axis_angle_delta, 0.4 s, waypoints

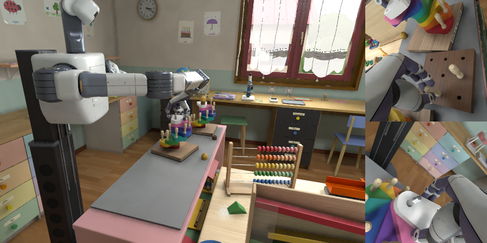R 452 140 981, 0 4 -100, -98 20 1, 58, tips 15 9 124, 24 80 125, 6 83 126, -10 43 56, -22 42 50. L 457 332 885, 0 0 -100, -24 97 0, 8, tips 15 -36 125, 24 -59 126, 6 -58 126, -10 -40 66, -21 -39 59. Base. Camera 513 -939 1322, -3 95 -32, 100 3 1

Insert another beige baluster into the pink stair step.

right position: 1.1 -0.1 3.5; rotation: 0.01 -0.04 -1.00 1.5; gripper: 6.8; thumb: 0.0 -0.3 0.0; index: 0.0 0.7 0.0; middle: 0.0 0.4 0.0; ring: 0.0 -0.2 0.6; little: 0.1 -0.3 0.7
left position: 0.0 0.0 1.1; rotation: 0.01 0.03 -1.00 0.5; gripper: 0.0; thumb: 0.1 -1.1 -0.3; index: -0.1 0.4 -0.1; middle: 0.0 0.5 -0.2; ring: 0.0 0.0 -0.3; little: 0.1 0.0 -0.2
base: 0.0 0.0 0.0
